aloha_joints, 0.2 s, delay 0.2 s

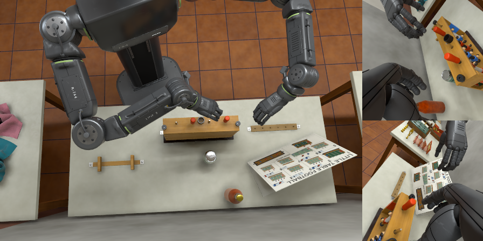R joints 72 13 -87 112 47 -69 46, 400 129 987, 1 0 -100, 57 82 0, 80, tips 13 -7 104, 18 85 106, 4 86 105, -11 85 103, -23 85 87. L joints 61 73 -67 97 114 -58 -85, 504 318 995, 34 0 -94, 1 100 0, 50, tips 13 -8 105, 18 -70 105, 3 -71 105, -11 -71 102, -23 -73 92. Torso joints 777. Base. Camera 597 -49 1946, -20 8 -98, 39 92 0
[1.068, 1.278, -1.173, 1.692, 1.985, -1.021, -1.491, 0.62, 0.013, -0.008, 0.105, 0.018, -0.070, 0.105, 0.003, -0.071, 0.105, -0.011, -0.071, 0.102, -0.023, -0.073, 0.092, 1.257, 0.228, -1.512, 1.952, 0.824, -1.199, 0.800, 0.99, 0.013, -0.007, 0.104, 0.018, 0.085, 0.106, 0.004, 0.086, 0.105, -0.011, 0.085, 0.103, -0.023, 0.085, 0.087, 0.777, 0.000, 0.000, 0.000]

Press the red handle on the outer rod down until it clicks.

done
